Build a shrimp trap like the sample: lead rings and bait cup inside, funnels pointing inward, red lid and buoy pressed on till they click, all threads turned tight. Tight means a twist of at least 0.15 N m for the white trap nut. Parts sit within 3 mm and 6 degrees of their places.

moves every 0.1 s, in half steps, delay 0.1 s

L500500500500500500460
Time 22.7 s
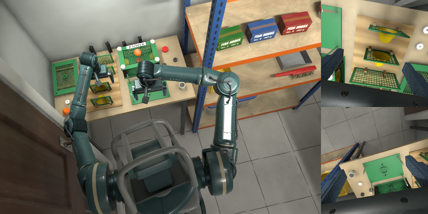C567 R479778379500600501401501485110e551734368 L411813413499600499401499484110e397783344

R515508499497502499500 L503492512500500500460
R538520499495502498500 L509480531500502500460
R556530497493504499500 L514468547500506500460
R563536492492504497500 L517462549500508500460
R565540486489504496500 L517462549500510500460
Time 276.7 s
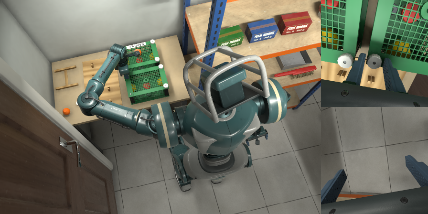C567 R638948374532592477408525471110e634825396 L439829434500600499542499409033e416762364

L501500502500388500500
L500500500500428500500
hold
L500500500500496500500
hold
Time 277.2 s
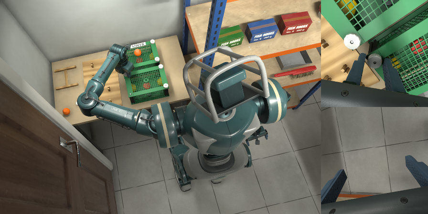C567 R638948374532592477408525471110e634825396 L439829434500600500583500444033e416763364

L500500500500508500488
L500500500500550500500e499494503
L500500500500596500500
L502500499500616500500
L502500499500620500500
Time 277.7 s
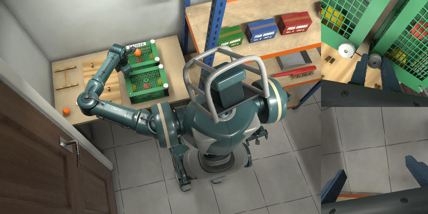C567 R638948374532592477408525471110e634825396 L439830434500600499539499408024e416763364

L502500499500620500500e497496499
L502500499502620499500
L502500499502620499500
L502500499500622500500e498498501
L501500497500620500500
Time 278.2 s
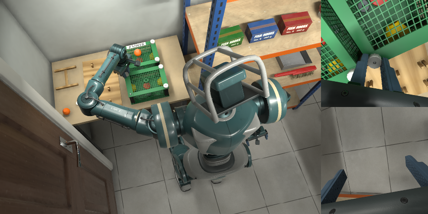C567 R638948374532592477408525471110e634825396 L439830434500600500434500425024e416762364

L501500497500620500500
L501500497500620500500e498498501
L501500497500622500500
L501500497500620500500
L501500497500620500500e498500501
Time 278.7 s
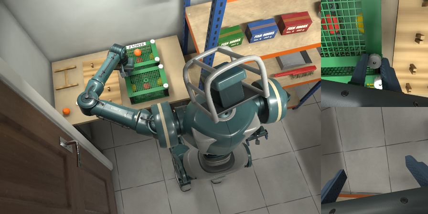C567 R638948374532592477408525471110e634825396 L439830434500600500403500526024e416763364

L499500498500622500500
L500500500500620500500
L500500500500620500500e498498501
L500500500502620499500
L500500500502620499500
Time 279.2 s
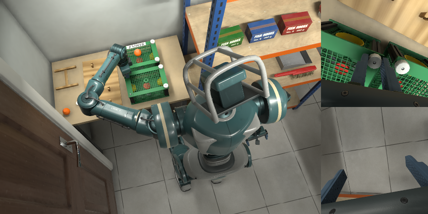C567 R638948374532592477408525471110e634825396 L439830434500600499481501598024e416762364

L500500500502620499500e498498501
L500500500502620499500
L498500501502622499500
L498500501502622499500e498498501
L498500501503620501500
